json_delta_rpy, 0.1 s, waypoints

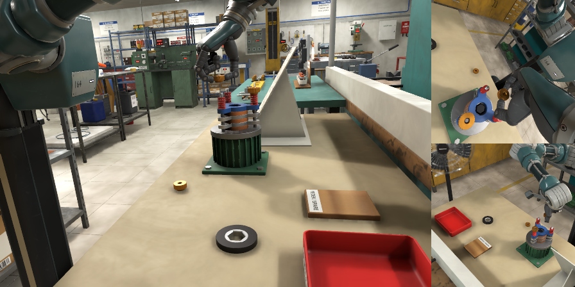R 452 -52 197, -1 0 -100, -90 -44 1, 12, tips 18 28 106, 17 65 108, 6 45 64, -10 43 57, -22 42 52. Base. Camera 484 -772 264, -6 96 -28, 100 5 -7

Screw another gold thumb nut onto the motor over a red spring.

{"arm": {"position": {"x": 11.3, "y": 23.1, "z": 0.2}, "rotation": {"roll": 0.1, "pitch": -0.4, "yaw": 12.8}, "grip": 0.00, "thumb": {"thumb_x": -0.1, "thumb_y": 3.6, "thumb_z": -2.0}, "index": {"index_x": 1.0, "index_y": -6.7, "index_z": -3.1}, "middle": {"middle_x": 0.0, "middle_y": -0.1, "middle_z": -0.3}, "ring": {"ring_x": -0.1, "ring_y": 0.2, "ring_z": -0.1}, "little": {"little_x": 0.3, "little_y": 0.0, "little_z": -0.1}}}
